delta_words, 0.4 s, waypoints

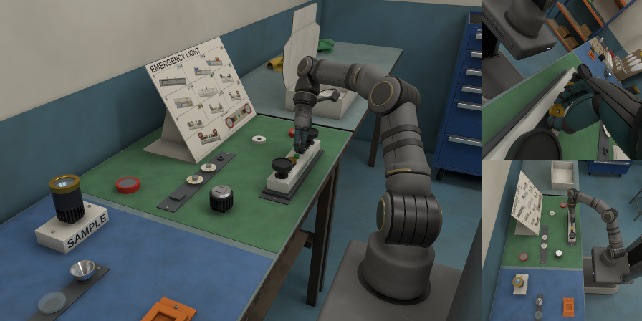R 175 517 1057, 0 100 0, -35 0 -94, 19, tips 14 23 104, 20 55 104, 5 55 104. Base. Camera 1357, 1 47 88, 100 -1 0

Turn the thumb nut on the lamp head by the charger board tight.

R left 1 up 1 near 2 cw 56 close 15t500513496i500497499m500497499 B500500500
